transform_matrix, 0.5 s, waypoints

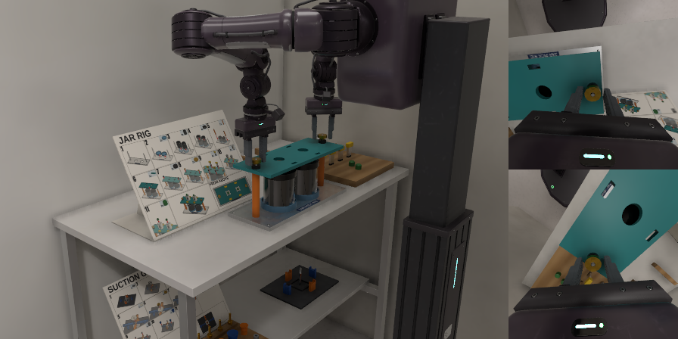R 380 -218 163, 0 0 -100, 72 69 0, 40. L 381 113 164, 0 -1 -100, 19 98 -1, 39. Base. Camera -578 1242 653, 61 -72 -33, -76 -65 0
right matrix: -0.693 0.721 -0.005 0.380 0.721 0.693 0.003 -0.218 0.006 -0.002 -1.000 0.163; gripper: 0.040
left matrix: -0.982 0.189 0.000 0.381 0.189 0.982 -0.006 0.113 -0.001 -0.006 -1.000 0.164; gripper: 0.039
base: 0.000 0.000 0.000

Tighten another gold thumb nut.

right matrix: -0.724 0.690 -0.006 0.380 0.690 0.724 0.003 -0.218 0.007 -0.002 -1.000 0.163; gripper: 0.012
left matrix: -0.989 0.146 -0.001 0.381 0.146 0.989 -0.005 0.112 0.000 -0.005 -1.000 0.164; gripper: 0.012
